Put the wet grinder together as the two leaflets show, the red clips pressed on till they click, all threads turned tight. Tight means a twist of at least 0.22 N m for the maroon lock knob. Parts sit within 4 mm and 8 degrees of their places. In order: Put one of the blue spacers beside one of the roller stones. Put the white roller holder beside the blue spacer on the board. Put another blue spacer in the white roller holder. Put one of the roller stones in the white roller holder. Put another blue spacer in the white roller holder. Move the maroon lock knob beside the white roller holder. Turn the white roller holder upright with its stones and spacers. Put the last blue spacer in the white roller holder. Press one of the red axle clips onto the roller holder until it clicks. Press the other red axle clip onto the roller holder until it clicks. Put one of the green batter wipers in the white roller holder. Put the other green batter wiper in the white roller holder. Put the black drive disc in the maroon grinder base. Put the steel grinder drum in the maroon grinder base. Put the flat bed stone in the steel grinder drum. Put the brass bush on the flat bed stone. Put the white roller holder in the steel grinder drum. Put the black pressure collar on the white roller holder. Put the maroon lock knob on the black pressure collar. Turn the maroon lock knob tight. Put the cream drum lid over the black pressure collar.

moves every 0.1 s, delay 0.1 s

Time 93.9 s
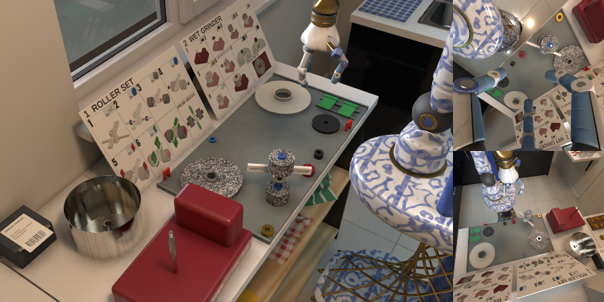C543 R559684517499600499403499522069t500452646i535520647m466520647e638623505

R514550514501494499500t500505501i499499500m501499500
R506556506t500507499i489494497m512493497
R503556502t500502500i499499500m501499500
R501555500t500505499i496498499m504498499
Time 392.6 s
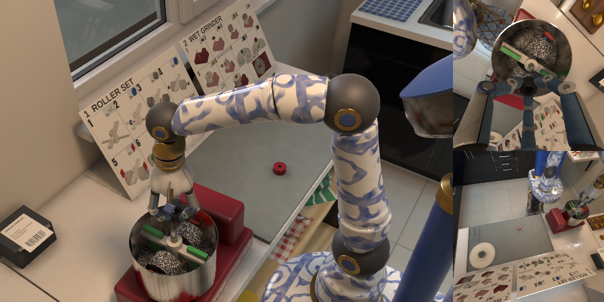C543 R473711425500600500412500547021t500482645i515509645m483510645e548625409

R500501501
hold
hold
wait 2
R498505496
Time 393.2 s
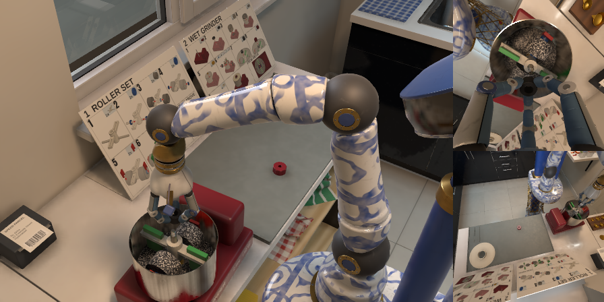C543 R473711425500600500412500547021t500482645i515509645m483510645e548625409

R496510493501500500500
R496514494
R498516496501500500500
R499517498
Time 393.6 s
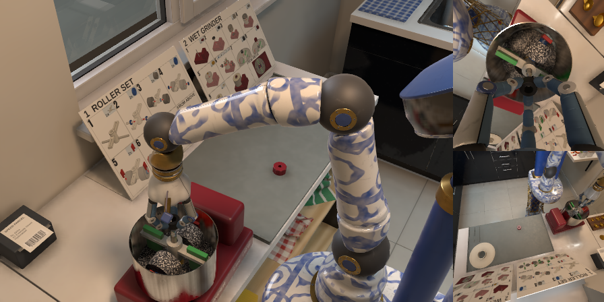C543 R472715423500600501412500547021t500482645i515509645m483510645e547625410

R500516499
R500515500
R501514500
R501513500t499523487i469486479m532482476
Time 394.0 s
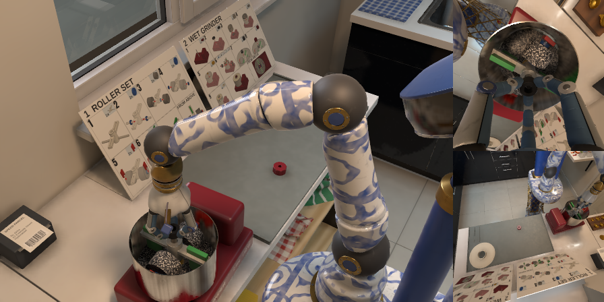C543 R471723423500600501412499547021t500482645i515509645m483510645e543626411

R500511500
R500506500
hold
hold
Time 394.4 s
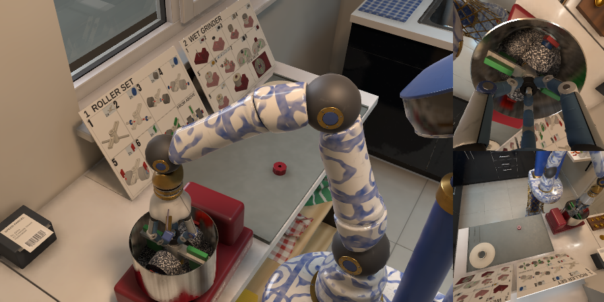C543 R471727423500600501412499547021t500482645i515509645m483510645e542627412

Rt499522487i471486480m531483477
Rt500511495i485493492m516491491
Rt500499500i499500500m500499500
Ri501501500m499500500
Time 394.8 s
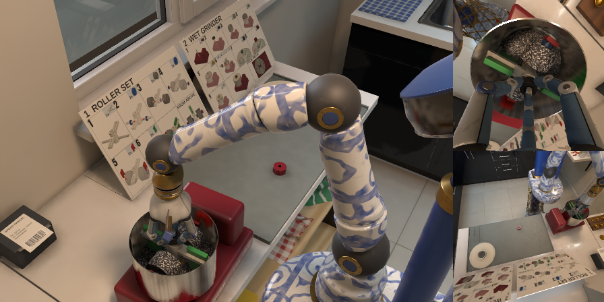C543 R471727423500600501412499547022t500482645i516509645m482510645e542627412

Rt500499500i501501500m499500500
Rt500499500i501501500m499501500
Rt500497500i502501500m498501500
Rt500490500i508504500m494504500
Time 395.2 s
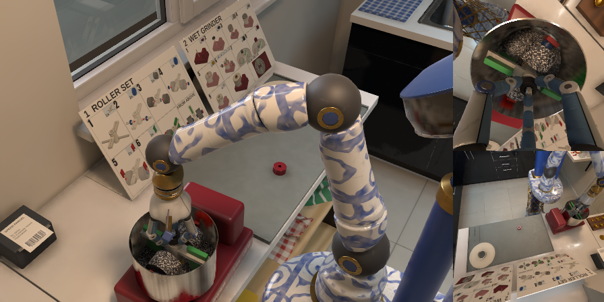C543 R471727423500600501412499547027t500479645i518511646m480511646e542627412

Rt500491501m494504500
Ri507504501
hold
hold
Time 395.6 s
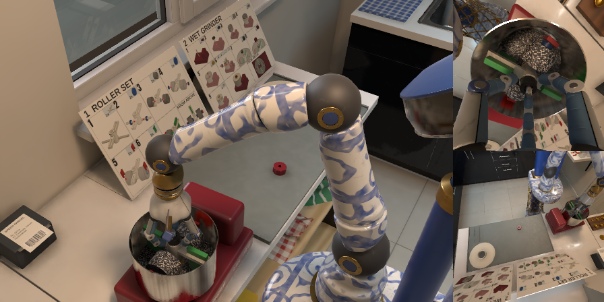C543 R471727423500600501412499547044t500470646i526515646m474515646e542627412

hold
Rt500499500
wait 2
R500492500t500496500i504502500m497502500
R501483501t500495500i505502500m495503500
R504472506500499500500i504502500
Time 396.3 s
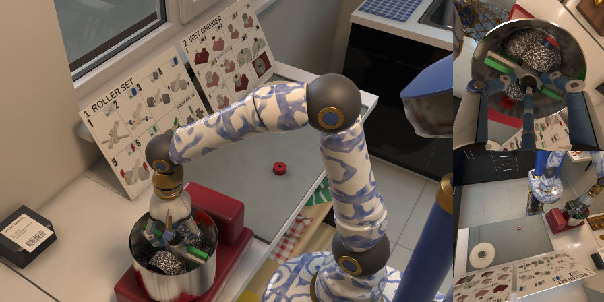C543 R471724423500600501412499547049t500467646i528516647m472516646e544626411

R509465514
R518467526500498500500
R525474536500496500500
R530487541500496499500
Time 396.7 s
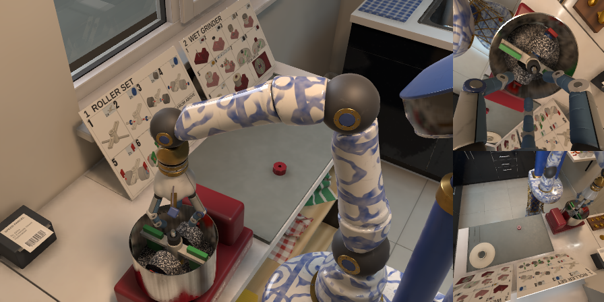C543 R477711431499600501411499545056t500464646i531518647m469518646e552624408

R531497544500496499500
R532504545500496499500
R532507545500496500500
R531509545500495500500
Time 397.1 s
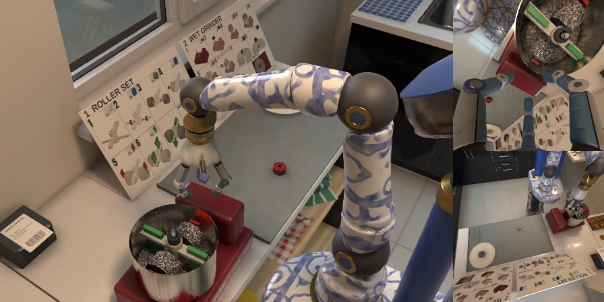C543 R490710449500600501408500539056t500464646i531518647m468518646e556623409

R531509545501495499500
R531509544501496499500
R531508544501496500500
R532508544500496500500
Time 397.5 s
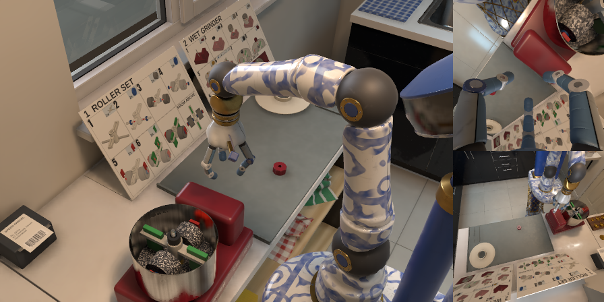C543 R504714468500600500406500533056t500464646i531518647m468518646e556624414

R532509545500496499500
R531512544501496499500e500505525
R530515543501496500500
R530519542501496500500
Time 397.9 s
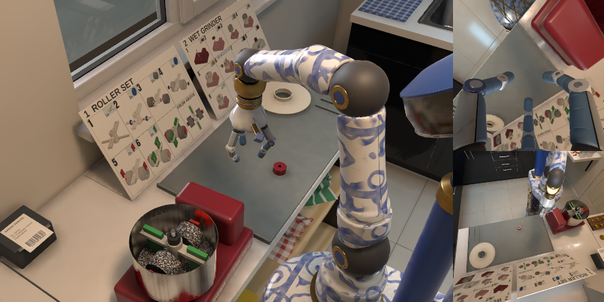C543 R517718487500600500404500527056t500464646i531518647m468518646e556627425

R529523540501496500500
R527528537500496500500
R525533535500496500500
R523537533501497500500
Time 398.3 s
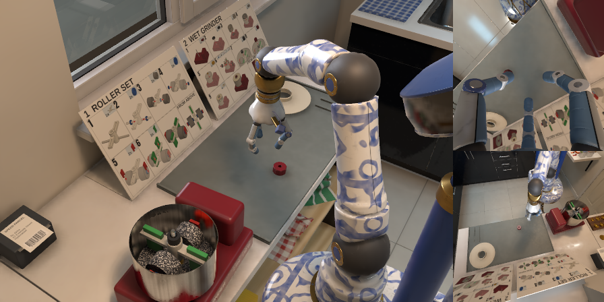C543 R528727502500600499402500522056t500464646i531518647m468518646e556631435

R522540531501497500500
R521541529501497500500
R519541528501498500500
R517540524501498500500
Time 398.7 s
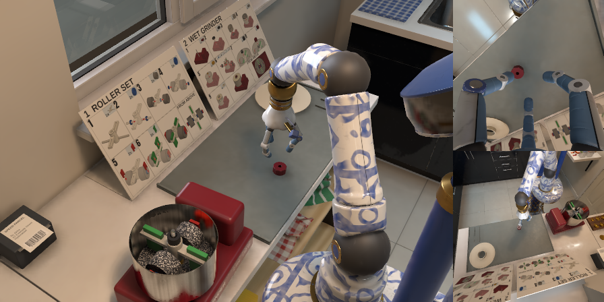C543 R539746518500600499401500516056t500464646i531518647m468518646e557642454

R513537518501498500500
R506528510
R502519504
R500511500
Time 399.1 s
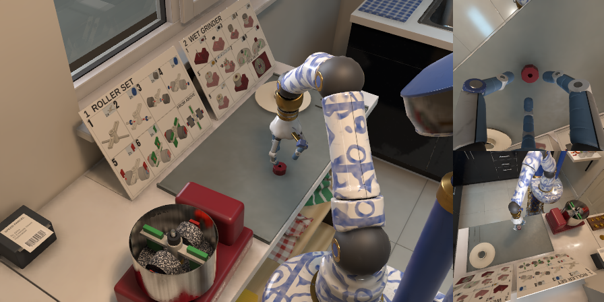C543 R543759524500600499401500514056t500464646i531518647m468518646e558649461

R499505500
R499502500
hold
hold
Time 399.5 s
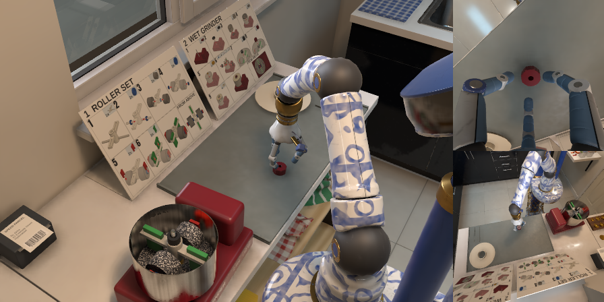C543 R543762525500600500401500514056t500464646i531518647m468518646e557650462

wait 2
R499504499
R497510498
R497515499
R499517499
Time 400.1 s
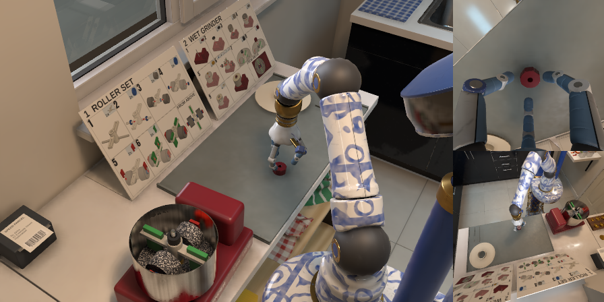C543 R543765524500600500401500514056t500464646i531518647m468518646e557652464

R500514500
R500509500
R500505500
R500503500
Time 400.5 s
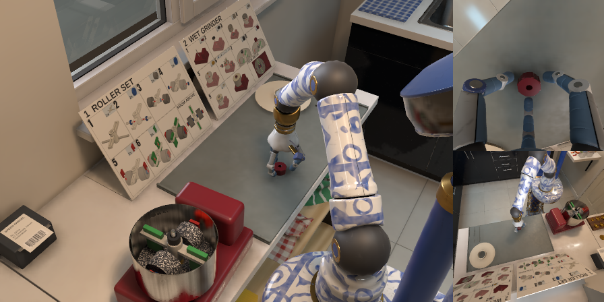C543 R542770524500600500401500514056t500464646i531518647m468518646e556654465

hold
hold
hold
Rt500505500i495497500m504498500
Rt500510500i490494500m509495500
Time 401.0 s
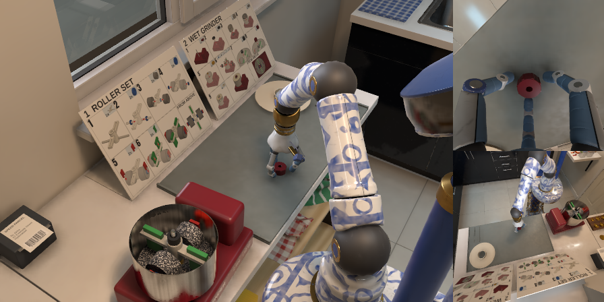C543 R542771524500600500401500514056t500464646i531518647m468518646e556655466

Rt500511500i489494500m510494500
Rt500511500i490494500m510494500
Rt500504500i495497499m504498500
Rt500504499i493496497m506497498
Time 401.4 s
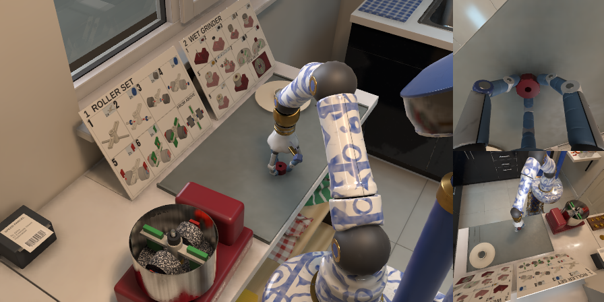C543 R542771524500600500401500514035t500475647i522512648m477513647e556655466

Rt500514493i480489489m519489490
Rt500524487i469482479m530482480
Rt500527485i466481476m534481477
hold
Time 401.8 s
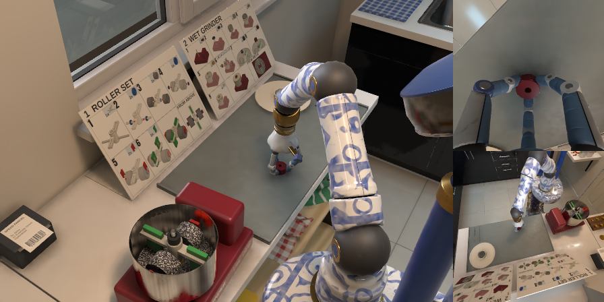C543 R542771524500600500401500514031t500477646i520511646m478513646e556655466

Rt500525486i468482477m533481477
hold
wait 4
R500496500
R500488500
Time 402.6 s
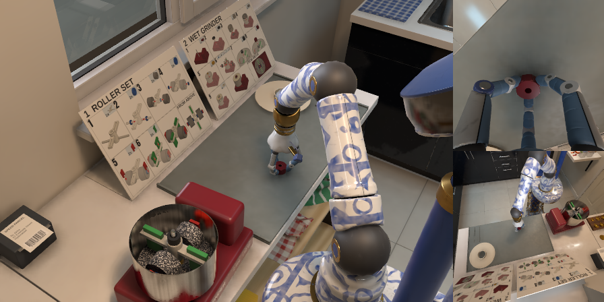C543 R542771524500600500401500514031t500478645i519511646m478513646e556655466

R498479497500498500500
R495471492500494500500
R490464485500489500500
R486460478500484500500
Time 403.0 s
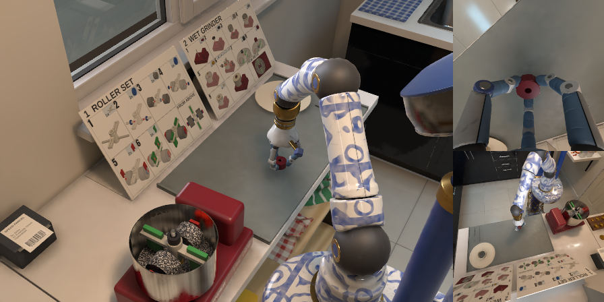C543 R541761522500600500400500508031t500478645i519511646m478513646e557647459

R482457473500481500500
R481457472499480500500i467483477m533480476
R481457472499479500500
R481457472499479500500
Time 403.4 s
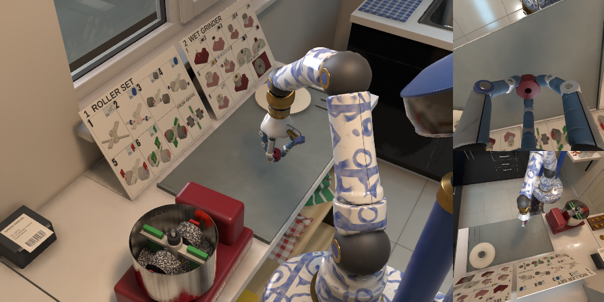C543 R535745512500600501401500485031t500478645i519511646m478513646e558638448

R480457471499479500500
R479459469499478500500
R478462467499476500500
R477467465499475500500
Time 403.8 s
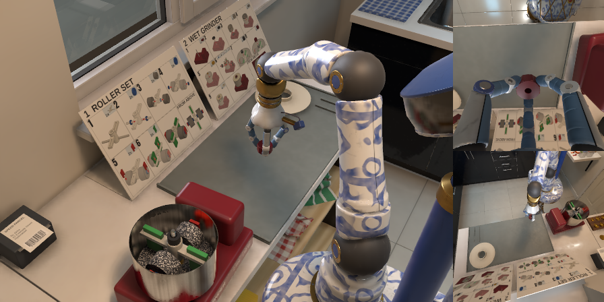C543 R525725498500600501413501451031t500478645i519511646m478513646e559628430

R476471465499474500500
R476476464499474500500
R476482464499474500500
R476487464499474501500
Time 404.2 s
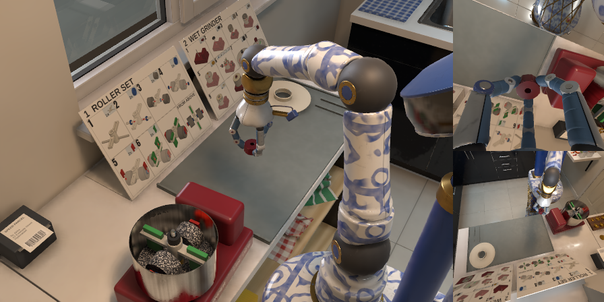C543 R517715484501600501434501425031t500478645i519511646m478513646e559625421

R476489464499474501500
R477490464499474500500
R477490464499474500500
R477491464499474500500
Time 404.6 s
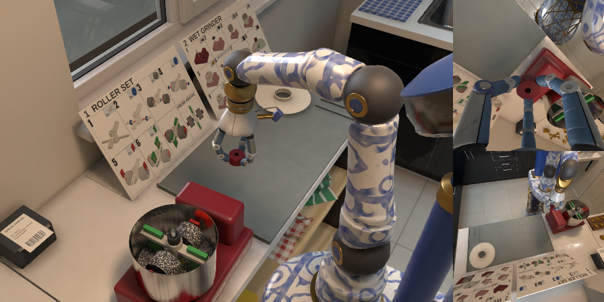C543 R505709467500600500472500404031t500478645i519511646m478513646e559623411

R477493464500474501500
R476495464500475501500
R476495464499475500500
R476497464499474500500i468483478m534481476
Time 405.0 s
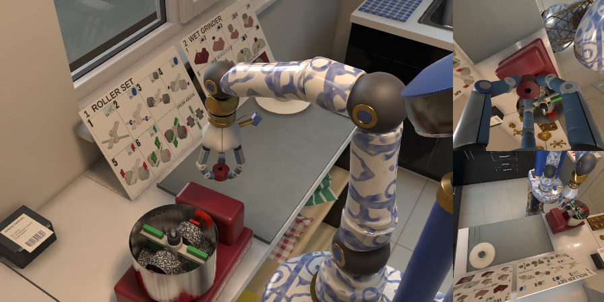C543 R497707453500600501506501400031t500478645i519511646m478513646e559623406

R477499464499474500500
R477501464499474501500
R477502465499474501500
R477503464500474501500
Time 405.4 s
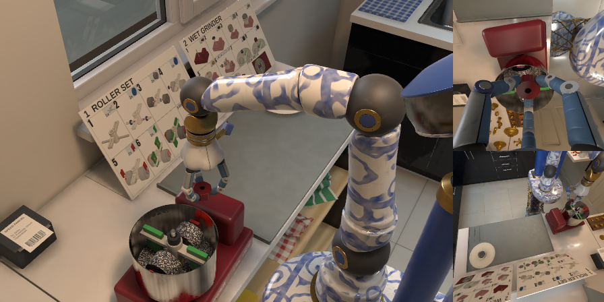C543 R485707436500600500547500412031t500478645i519511646m478513646e557623406

R478503465500476500500
R480503468499478500500
R484506477499483501500
R491510487499490501500
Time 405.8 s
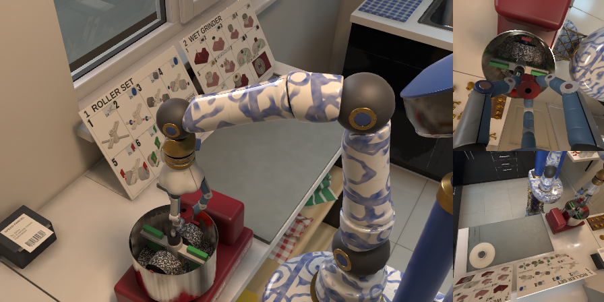C543 R476708422501600500575500434031t500478645i519511646m478513646e552624409

R497510494
R499507499500499500500
R500503500
hold
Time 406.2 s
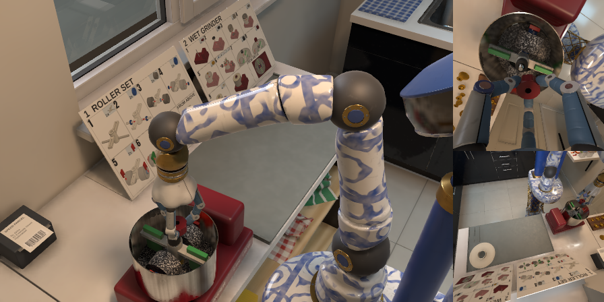C543 R475712419500600500579500438031t500478645i519511646m478513646e551624410

hold
Rt499524487m535480475
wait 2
R498502504
R495505508499500500500
R493508511
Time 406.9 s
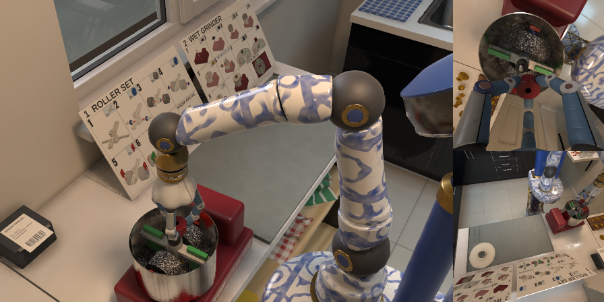C543 R474712420500600500579500438031t500478645i519511646m478513646e550625412

R493510512499500501500
R495509508499500501500
R498508504
hold
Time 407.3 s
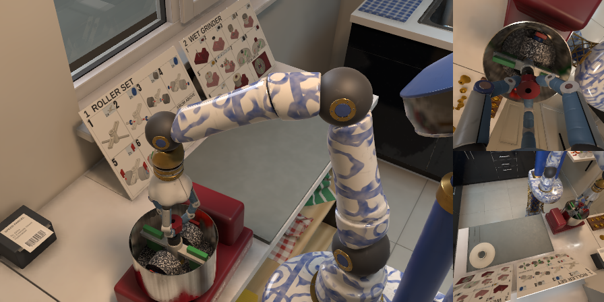C543 R472716424500600498579499438031t500478645i519511646m478513646e547626416

R500501500
hold
hold
R500501500
R501503500
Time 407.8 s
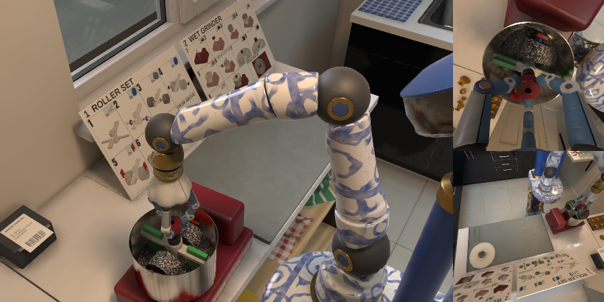C543 R471717424500600498579499438031t500478645i519511646m478513646e547626416

R501504500
R500505500
R500505500
R500505500e499502506
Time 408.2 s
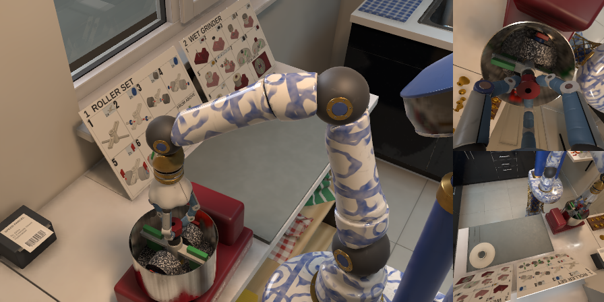C543 R472719424500600498579499438031t500478645i519511646m478513646e546626417

R500505500
R500505500
R501503500
R500500500t499521490i471486482m532482478
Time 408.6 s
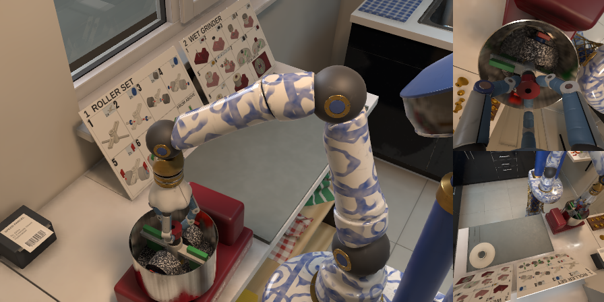C543 R471721424500600498579499438031t500478645i519511646m478513646e546627418

Rt499522489i470485481m534482477
Rt499522488m534481475
Rt499522489
Rt499522489
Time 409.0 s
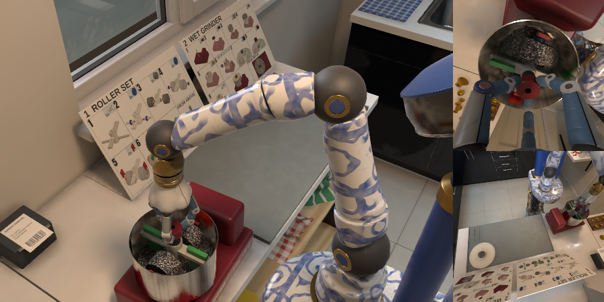C543 R471721424500600498579499438031t500478645i519512646m478513646e546627418

Rt499522489m534482477
R501500501
R501500501500515500500t499523488i469484480m535481475
R501500500500537499500
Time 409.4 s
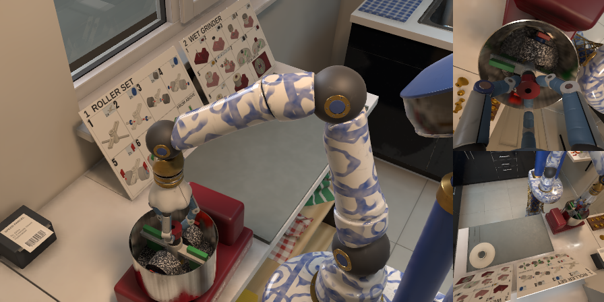C543 R471721424500600498579499438031t500478645i519512646m478513646e546627418

R502500500500552499500
R501500499500557499500
R501500499500557499500
R501500499500558500500
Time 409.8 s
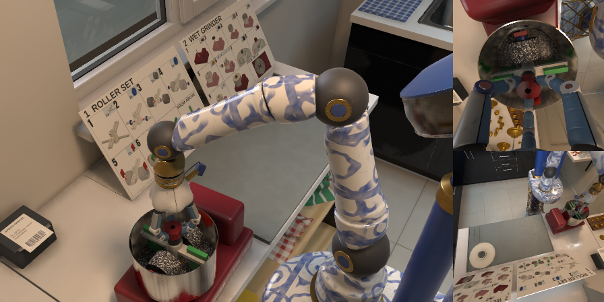C543 R472721424499600499523499403031t500478645i519511646m478513646e546626415

R501500499500558500500
R500500499500557499500
R500500499500557499500
R499500499500557499500t499523488i468485479m535480474
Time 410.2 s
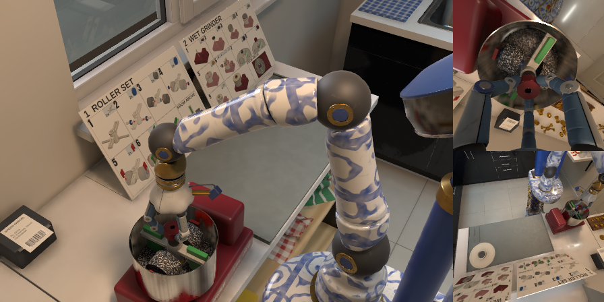C543 R472721423498600500442499418031t500478645i519511646m478514646e546626412

R499500500500557500500
R499500500500557500500
R499500500500557499500
R498501501500558499500
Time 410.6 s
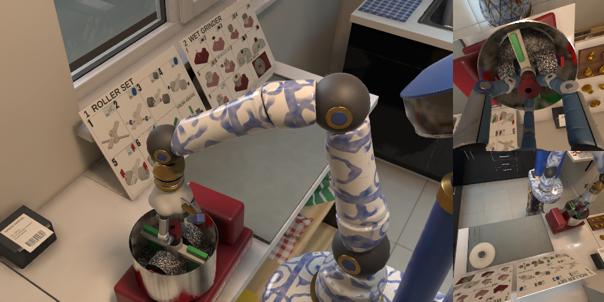C543 R471721423499600501401499488031t500478645i520511646m479514646e545626411

R499501501500558500500
R499500501500557500500
R499501502500557499500
R499501502501557499500
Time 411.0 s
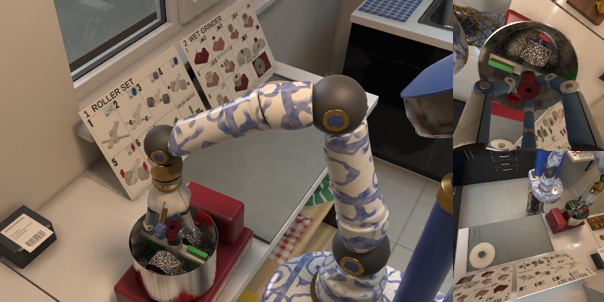C543 R471721423500600501433499574031t500478645i520511646m479513646e543626410

R499501502501557499500
R500501503500557499500
R500501503500557500500t499523488i467486480m534480475
R500501503501557500500
